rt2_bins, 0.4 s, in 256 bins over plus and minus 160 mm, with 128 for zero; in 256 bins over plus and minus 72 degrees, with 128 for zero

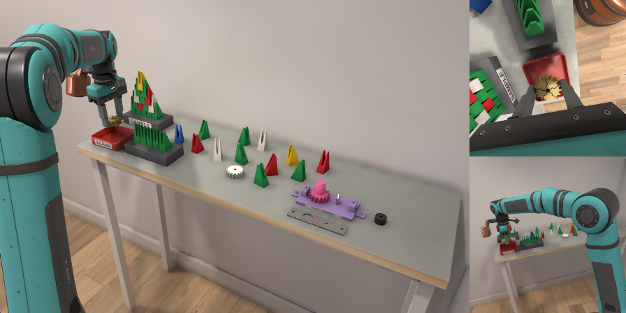R 466 606 79, 0 0 -100, -94 -35 0, 49. Camera 84 -456 587, 54 66 -52, 77 -63 -1

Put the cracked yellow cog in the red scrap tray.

0 128 128 126 128 128 128 156
